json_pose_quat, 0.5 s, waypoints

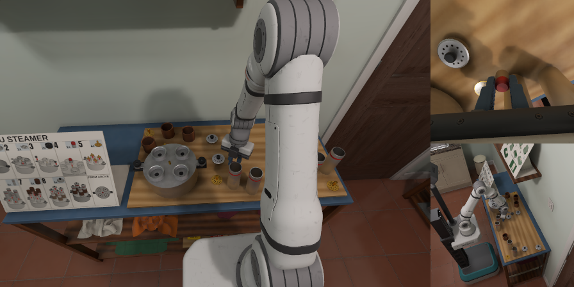R 448 23 82, -11 7 -99, -54 -84 0, 20. Base. Camera 0 142 753, 64 -6 -77, -10 -100 0
{"arm": {"position": [0.448, 0.023, 0.082], "rotation": [0.019, -0.958, 0.279, 0.064], "gripper": 0.020}, "base": [0.000, 0.000, 0.000]}

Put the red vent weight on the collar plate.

{"arm": {"position": [0.451, 0.053, 0.192], "rotation": [0.015, -0.970, 0.233, 0.068], "gripper": 0.000}, "base": [0.001, 0.000, 0.000]}
